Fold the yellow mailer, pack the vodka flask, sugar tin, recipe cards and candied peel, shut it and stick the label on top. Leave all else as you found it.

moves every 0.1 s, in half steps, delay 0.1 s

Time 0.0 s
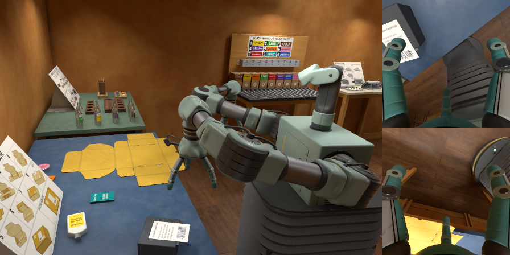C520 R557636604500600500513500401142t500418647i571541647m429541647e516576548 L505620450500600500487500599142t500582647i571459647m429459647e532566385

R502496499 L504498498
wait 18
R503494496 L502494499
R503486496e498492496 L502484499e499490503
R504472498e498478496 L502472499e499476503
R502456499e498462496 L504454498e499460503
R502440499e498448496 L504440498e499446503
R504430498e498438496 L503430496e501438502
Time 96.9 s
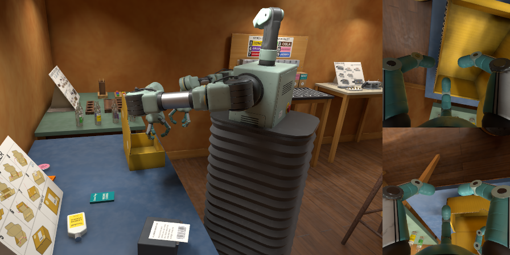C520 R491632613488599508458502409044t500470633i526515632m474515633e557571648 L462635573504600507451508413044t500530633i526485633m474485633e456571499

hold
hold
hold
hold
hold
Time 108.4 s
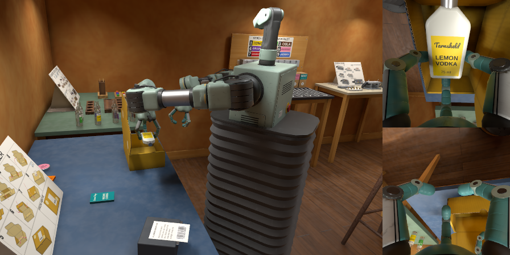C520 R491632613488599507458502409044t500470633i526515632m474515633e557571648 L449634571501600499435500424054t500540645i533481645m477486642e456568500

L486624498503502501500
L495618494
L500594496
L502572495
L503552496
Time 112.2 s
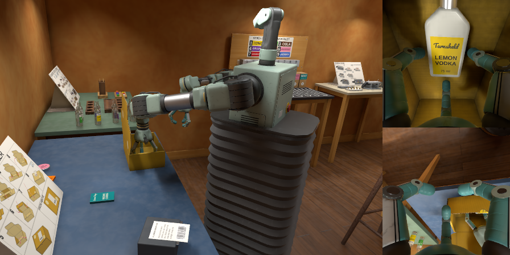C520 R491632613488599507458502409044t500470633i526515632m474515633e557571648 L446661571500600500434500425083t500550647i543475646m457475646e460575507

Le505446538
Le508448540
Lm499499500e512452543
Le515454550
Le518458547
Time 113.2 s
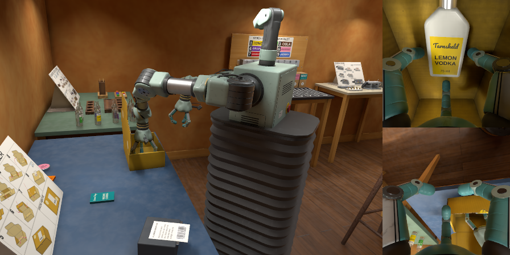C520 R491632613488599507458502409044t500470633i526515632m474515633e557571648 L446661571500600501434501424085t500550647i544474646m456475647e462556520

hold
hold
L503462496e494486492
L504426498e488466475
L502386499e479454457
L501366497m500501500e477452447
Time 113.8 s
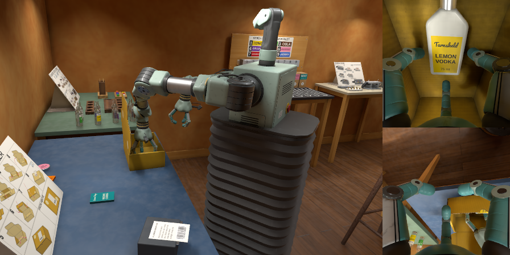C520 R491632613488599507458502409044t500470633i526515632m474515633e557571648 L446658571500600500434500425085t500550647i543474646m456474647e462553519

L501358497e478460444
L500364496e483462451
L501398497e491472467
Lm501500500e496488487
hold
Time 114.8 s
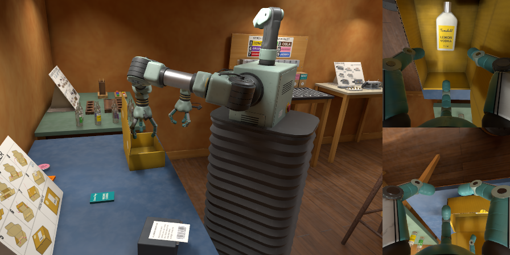C520 R491632613488599507458502409044t500470633i526515632m474515633e557571648 L446631571500600500434500424084t500550647i543474646m456475647e458543507

B516503476
B525505463
B533505451
B541506441
B546506433
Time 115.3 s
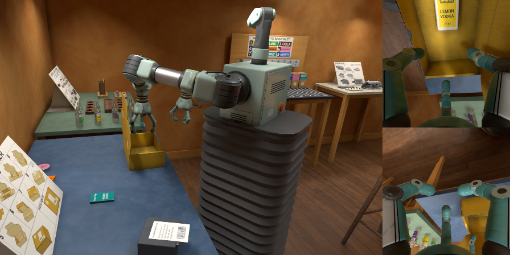C520 R493632627489599509448502414044t500470633i526515632m474515633e560571653 L442631590500600500426501432084t500550647i543474646m457475647e449543523

B550506427
B552506424
B552506424
B550506426
B547506430
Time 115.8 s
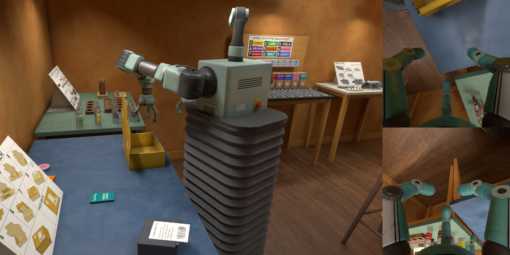C520 R500632658492599511428502430044t500470633i526515632m474515633e573571666 L442631635501600500412501453084t500550647i543474646m456475647e432543566

B543506437
B537505446
B529504457
B521504470
B512502483
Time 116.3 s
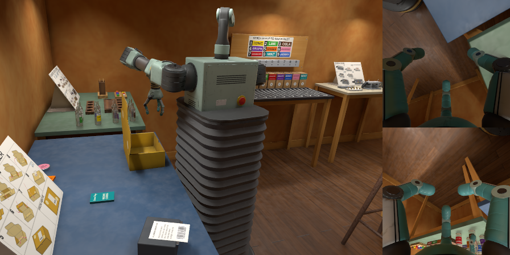C520 R512632679494599512416502445044t500470633i526515632m474515633e585570673 L451632668501600500404500471084t500550647i543474646m457475647e427542605

hold
hold
hold
hold
hold
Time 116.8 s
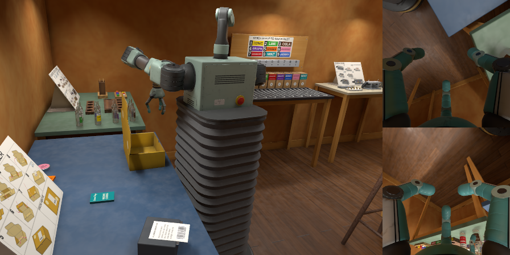C520 R513631680494599513415502447044t500470633i526515632m474515633e587570674 L452631670500600500404500473084t500550647i543474646m457475647e427542610

hold
hold
hold
hold
hold
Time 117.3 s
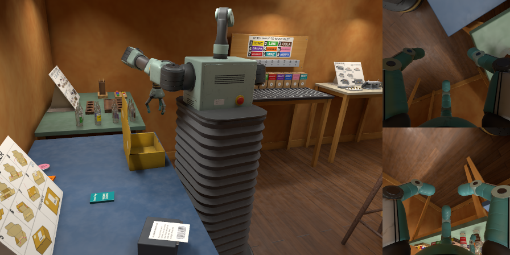C520 R513632681494599513415502447044t500470633i526515632m474515633e587571674 L452631671500600500404500472084t500550647i543474646m457475647e427543611

hold
hold
L473498480500498500500i500501500
L442498463500496500500t500495500i494504500m506504500
L408496442500494500500t500498500i498502500m502501500
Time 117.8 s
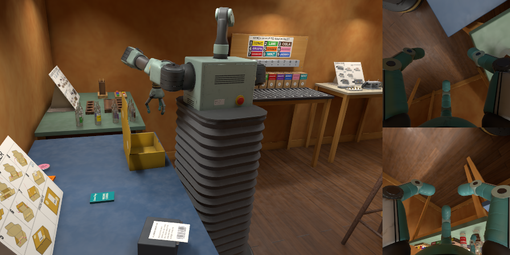C520 R513632681494599513415502447044t500470633i526515632m474515633e587571674 L451631670500600500404500472084t500550647i543475646m457475647e427543610

L384496429500494500500t500493499i492505499m508505499
L373498421500492500500t500501500i501499500m499499500e423498417
L368498419500492500500
L368498419500492500500
L368498419500492500500
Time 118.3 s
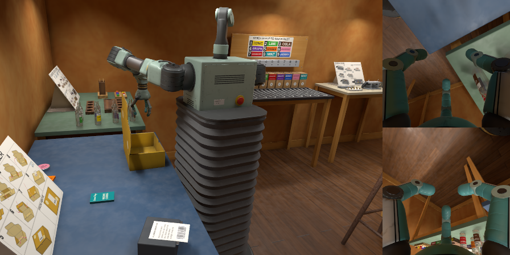C520 R513632681494599513415502447044t500470633i526515632m474515633e587571674 L429631657500600500405501468078t500547647i540477646m460477647e413542597

L369498417500492500500
L370498414500492500500
L373498410500492500500e453510412
L376498404500492500500e457514410
L381498400499492503500e460520404
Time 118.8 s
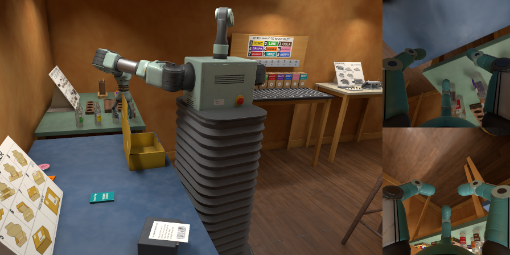C520 R513632681494599513415502447044t500470633i526515632m474515633e587571674 L404631642501600500407501463079t500548647i541476646m459476647e401544578

L386498393499490503500e463526400
L394498387499490503500
L401496381500490500500
L407496376500492500500
L412496372500492500500
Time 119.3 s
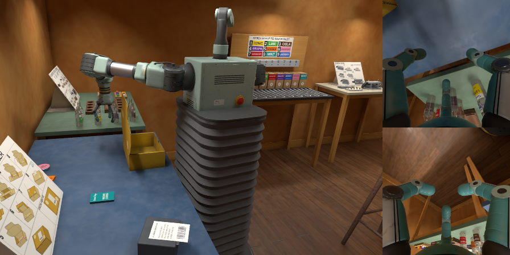C520 R513632681494599513415502447044t500470633i526515632m474515633e587571674 L383632622501600500409501457079t500548647i541476646m459476647e394547558

L421496367500492500500
L426498365498492501500
L431498360498492501500
L432498359498492501500
L434496359500492500500
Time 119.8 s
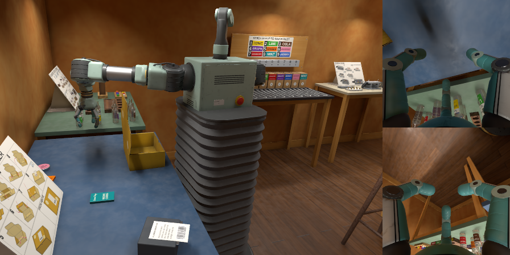C520 R513632681494599513415502447044t500470633i526515632m474515633e587571674 L368632597501600500412501453079t500548647i541476646m459476647e392550536

L435496360501492502500
L434496359501492502500
L432496359498490501500
L432498359498490501500
L433496361498490501500
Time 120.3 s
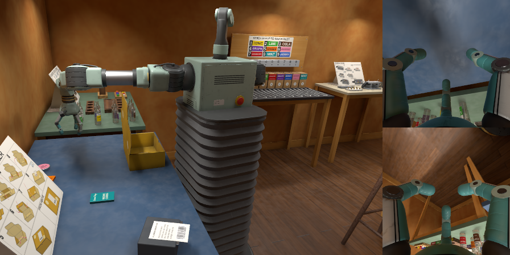C520 R513632681494599513415502447044t500470633i526515632m474515633e587571674 L355632571500600500414501448079t500548647i541476646m459476647e394554516

L435498360500488500500
L434498359500488500500
L435502360500486500500
L438510366498488501500
L452538395499490503500
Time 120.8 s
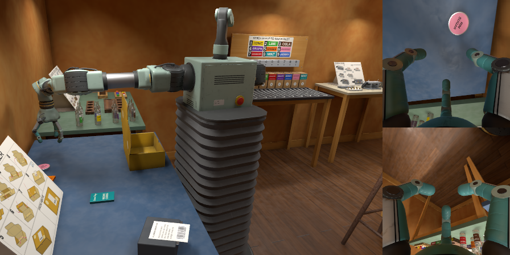C520 R513632681494599513415502447044t500470633i526515632m474515633e587571674 L342632545501600500419501442079t500548647i541476646m459476647e398556506

L468566424
L484576457
L492568479
L498544492
hold
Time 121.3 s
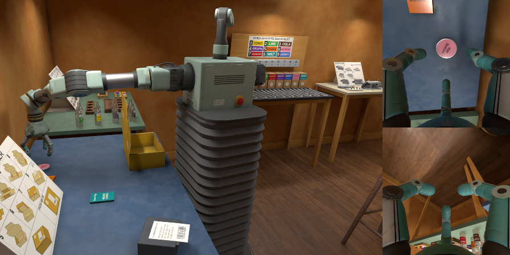C520 R513632681494599513415502447044t500470633i526515632m474515633e587571674 L336644533500600500421500439079t500548647i541476646m459476647e397557508

hold
hold
hold
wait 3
L505494502
hold
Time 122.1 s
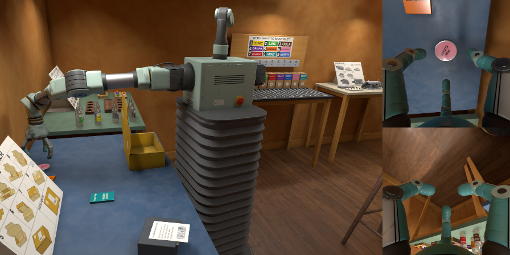C520 R513632681494599513415502447044t500470633i526515632m474515633e587571674 L336646533500600500421500439079t500548647i541476646m459476647e396558510

L505494502
hold
L504496500
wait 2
L504522500t500499500i499501500m501501500
L504548500i500501500
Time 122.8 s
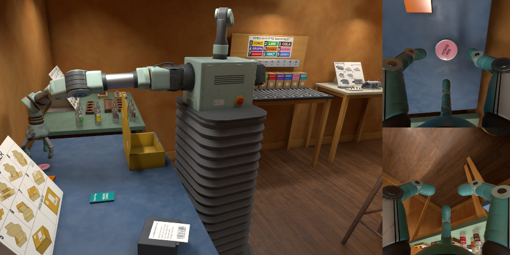C520 R513632681494599513415502447044t500470633i526515632m474515633e587571674 L336646533500600500421500439079t500548647i541476646m459476647e396558510

L503566501t500495499i494504499m506504499
L503566501500500500500t500498500i499501500m501501500
L502558499t500493499i492505499m508504499
L502548499t500501500i501499500m498499500
L504540498e495536531
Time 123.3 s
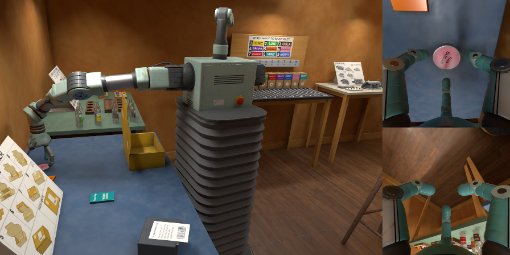C520 R513632681494599513415502447044t500470633i526515632m474515633e587571674 L336657534500600500421500439068t500543646i536479646m464479646e395561516

L504534498t500499497i500500497m500500497e497536526
L504526500t500495499i495503499m506503499
L504518498t500496496i497502496m503502496
L503512501t500496497i499500500m501500500
L504514498t500494499i492504498m508505498
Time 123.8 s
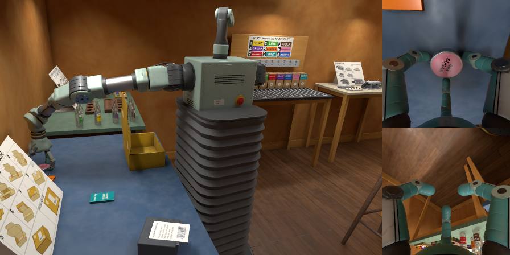C520 R513632681494599513415502447044t500470633i526515632m474515633e587571674 L336663534500600500421500439064t500540643i534480643m465480643e394566520

L504514498t500488496i484509494m516509494
L504516498t500488497m517510494
Lt500488495i485509493m516509493
L505508502
L504484500m514508495
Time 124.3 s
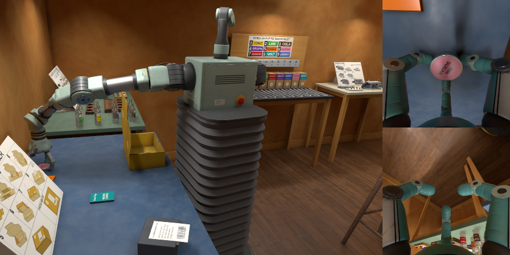C520 R513632681494599513415502447044t500470633i526515632m474515633e587571674 L336664533499600500421499439052t500534641i529483640m471483641e394567521

L504456500i486508495
L504426500
L504404498
L508420498
L506448499
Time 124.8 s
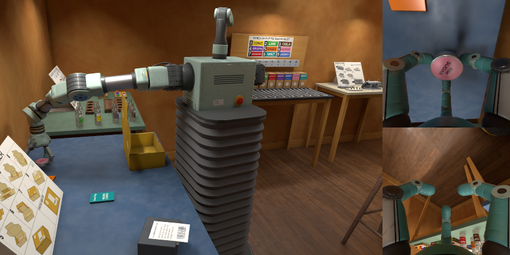C520 R512632681494599513415502447044t500470633i526515632m474515633e587571674 L336655534500600500421500439052t500535641i529484640m471483641e395562516

hold
hold
hold
hold
L504460498
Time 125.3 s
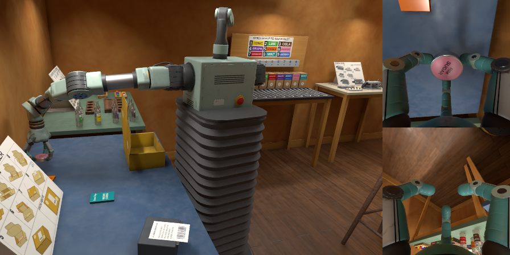C520 R513632681494599513415502447044t500470633i526515632m474515633e587571674 L336651534500600500421500439052t500535641i529484640m471483641e396560512

L505424497
L504382498
L504358498
L504346498
L504340498
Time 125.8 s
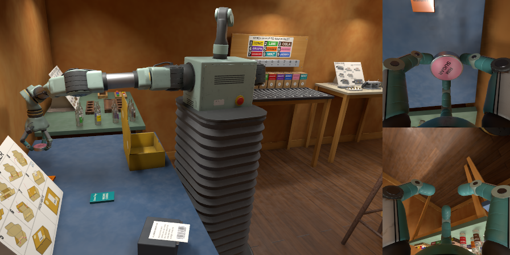C520 R513632681494599513415502447044t500470633i526515632m474515633e587571674 L336635534500600500421500439052t500535641i529484640m471483641e398556506

L503338496
L504338500
L509340509
L519350526
L539376559
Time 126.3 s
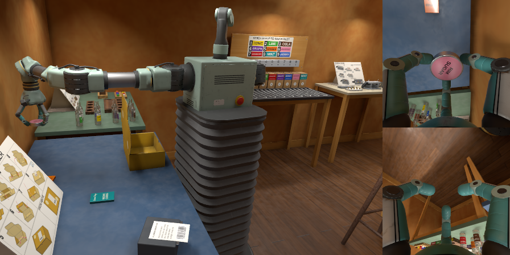C520 R513632681494599513415502447044t500470633i526515632m474515633e587571674 L336606534500600500421500439052t500535641i529484640m471483641e399553501

L559410589
L573446614
L580472626
L586488632
L588494633
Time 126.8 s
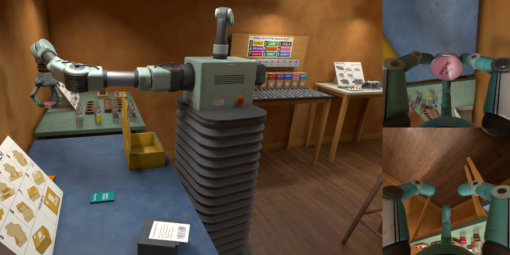C520 R513632681494599513415502447044t500470633i526515632m474515633e587571674 L347592552499600500421499439052t500535641i529484640m471483641e398551505

L589496635501498497500
L589496635
L589496635e482488578
L588496633
L588494633
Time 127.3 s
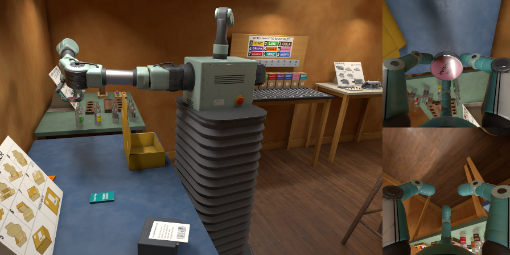C520 R513632681494599513415502447044t500470633i526515632m474515633e587571674 L363592577500600500421500438052t500535641i529484640m471483641e395551515

L588494633
L588496633
L592496631
L597496624
L609496616
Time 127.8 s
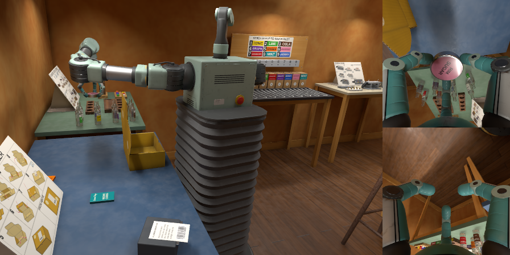C520 R513632681494599513415502447044t500470633i526515632m474515633e587571674 L379592602500600500421500438052t500535641i529484640m471483641e392548532

L622496601
L633496587
L643496567500498500500
L650496550
L656496534
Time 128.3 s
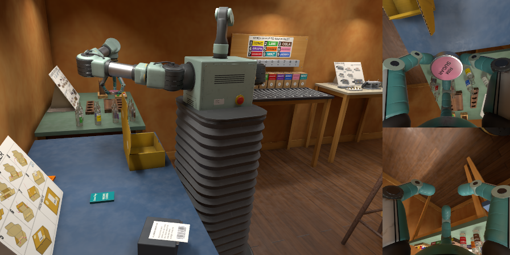C520 R513632681494599513415502447044t500470633i526515632m474515633e587571674 L401592620500600500422500438052t500535641i529484640m471483641e392545550

L660496523
L661496507
L661496494
L657496471
L649498450500498500500
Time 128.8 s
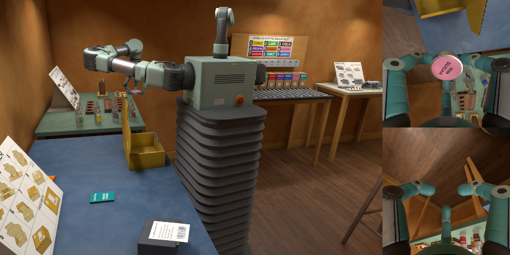C520 R513632681494599513415502447044t500470633i526515632m474515633e587571674 L431591624500600500422500437052t500535641i529484640m471483641e395541562

L640508431
L626526421
L598562431
L569600449
L539630470
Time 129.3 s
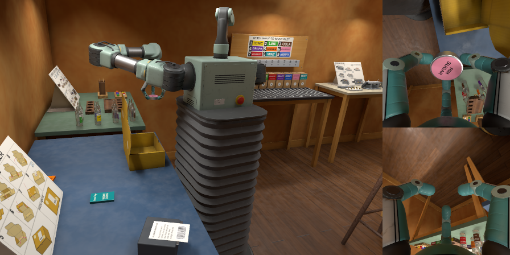C520 R513632681494599513415502447044t500470633i526515632m474515633e587571674 L453594613499600500423499437052t500535641i529484640m471483641e398536570

L519642484
L507636492501500497500
L505618496
L503580496
hold
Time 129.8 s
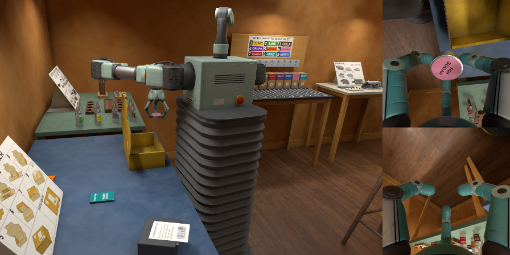C520 R513632681494599513415502447044t500470633i526515632m474515633e587571674 L458621610500600500423500437052t500535641i529484640m471483641e398554574

hold
hold
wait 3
L501498497
L500498496
hold
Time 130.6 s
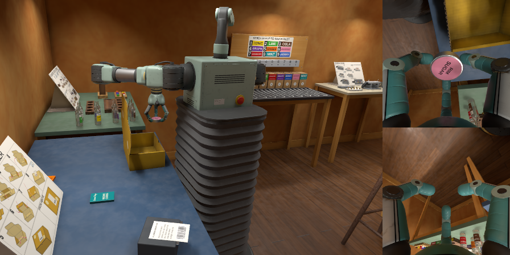C520 R513632681494599513415502447044t500470633i526515632m474515633e587571674 L458625610500600500423500437052t500535641i529484640m471483641e398559573

hold
hold
hold
B497498507
B493495518
B487490532
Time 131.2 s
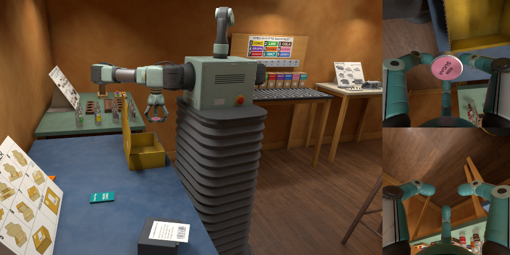C520 R512632680494599513416502446044t500470633i526515632m474515633e587571674 L457625608501600500423500436052t500535641i529484640m471483641e398559572

L505496496 B482486545
B477482557
B474480567
B471477574
B469475580
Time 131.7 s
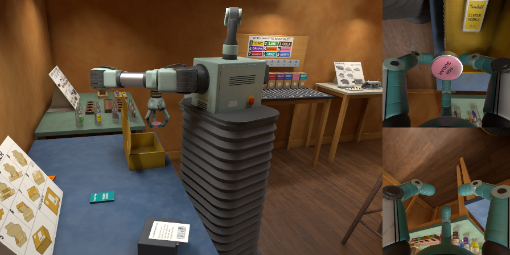C520 R503632670492599512425502433044t500470633i526515632m474515633e577570676 L460625590500600500434501425052t500535641i529484640m471483641e407559545

B468473583
B468473584
B469474582
B470476578
B473478572
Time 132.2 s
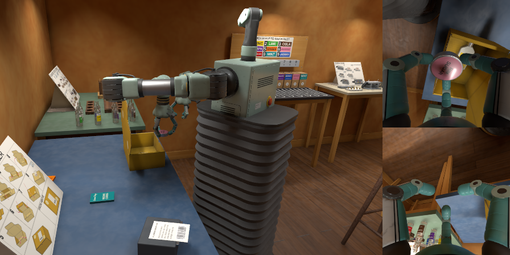C520 R489632646489599509449502414044t500470633i526515632m474515633e559571675 L473625558500600501460501408052t500535641i529484640m471483641e433559502

B476480563
B480484552
B484488539
B489492526
B495496512
